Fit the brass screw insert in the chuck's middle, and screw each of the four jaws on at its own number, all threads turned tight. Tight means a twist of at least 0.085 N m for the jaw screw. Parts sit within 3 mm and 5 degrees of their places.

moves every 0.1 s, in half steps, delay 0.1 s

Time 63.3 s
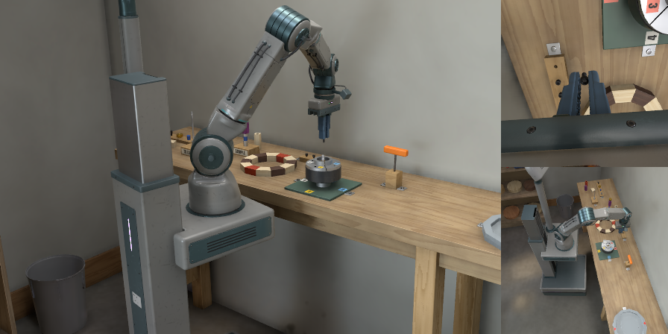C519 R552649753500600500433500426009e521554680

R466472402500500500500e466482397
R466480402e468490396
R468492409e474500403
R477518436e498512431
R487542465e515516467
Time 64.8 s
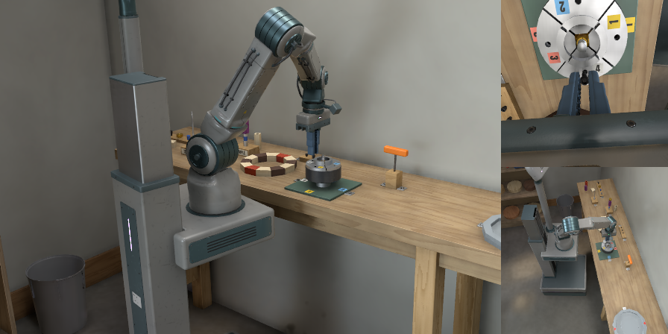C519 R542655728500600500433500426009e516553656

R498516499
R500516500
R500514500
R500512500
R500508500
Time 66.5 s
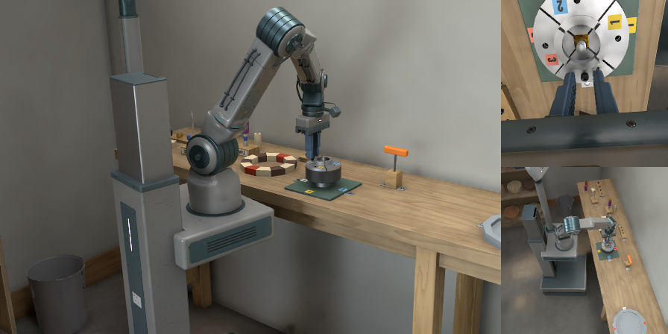C519 R542654729500600500433500426020e516553657

R516482577
R517508592498500499500e559528571
R519522597
R521522598
R519522597500498500500
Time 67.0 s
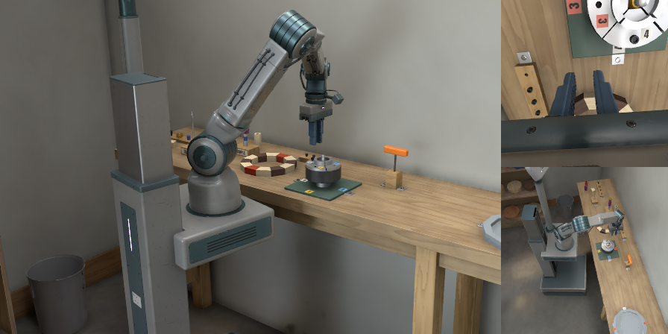C519 R547652751500600500433500426020e530560675

R519524597
R519532591
R515540578
R511548555e529546554
R506552530e523538534
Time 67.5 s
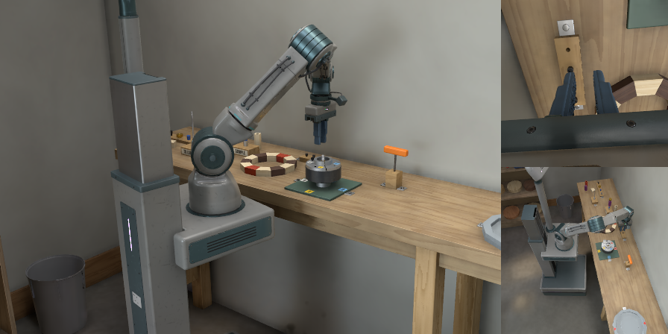C519 R553662775500600500433499425020e540573695

R502546511e516526519
R500538504
R499532502
R500528500
R500516500
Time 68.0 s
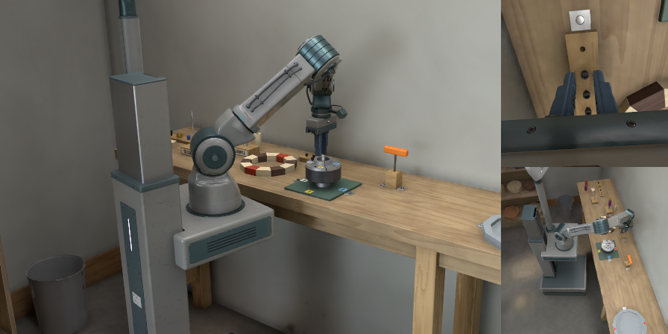C519 R553672777500600500433500426020e543578698

hold
hold
hold
R500500500500500500480
R499500497
hold
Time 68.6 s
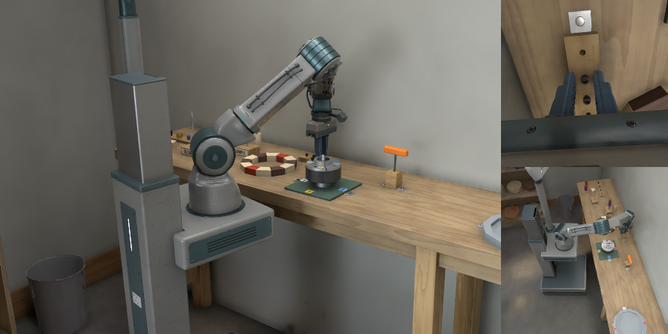C519 R553673777500600500433500426009e544578698

hold
hold
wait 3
R500480500
R501456498
R502428488
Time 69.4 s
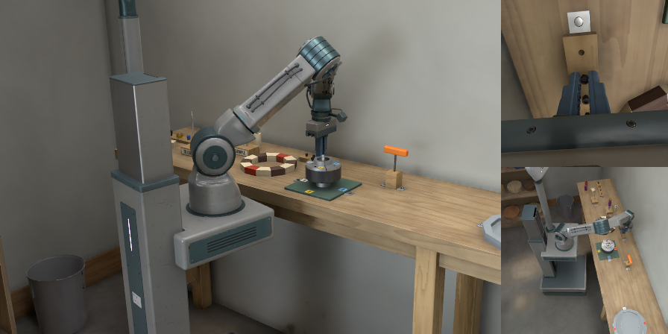C519 R553670777500600500433500426009e542576697

R504414474
R505420446e474454439
R507438419e472456421
R509458401e468458413
R509470397e463462411
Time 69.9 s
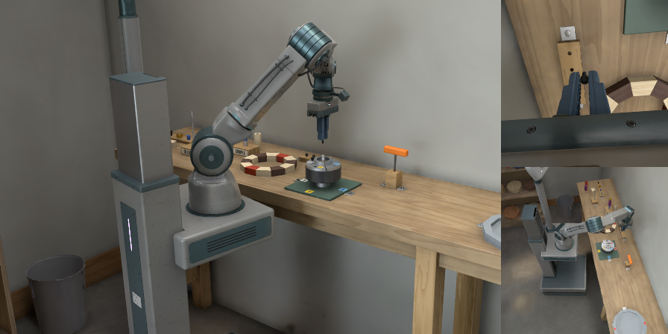C519 R554652763500600500433501425009e534564680

R508476394e458466414
R510478395e453468414
R508478394500500500500e450472417
R508478394
R508484392
